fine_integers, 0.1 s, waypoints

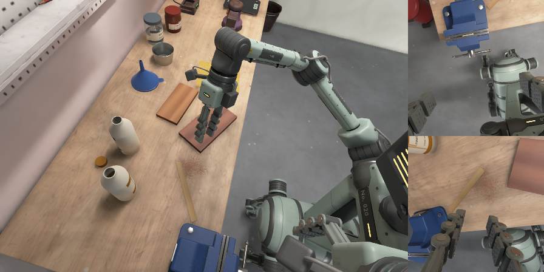R 623 -84 204, 6 34 -94, -53 -79 -32, 35. L 435 207 360, 0 0 -100, 0 -100 0, 116. Camera 605 206 695, 4 -49 -87, -97 -23 9
62320,-8441,20431,-26789,7800,583,3495,43478,20733,35985,-31411,10,-22,11600

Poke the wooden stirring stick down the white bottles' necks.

63343,-7794,19040,-26719,8889,1139,3496,43473,20719,35991,-31419,9,-8,11600
